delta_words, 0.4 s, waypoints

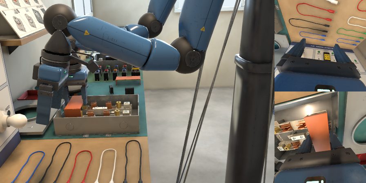R -246 386 955, 0 100 0, -100 0 0, 57. L -229 273 618, -24 97 -5, 2 -5 -100, 94. Base. Camera 475, -1 35 94, 100 3 0

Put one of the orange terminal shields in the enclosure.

R right 1 down 4 away 1 tipaway 0 close 2 L right 0 B500500500
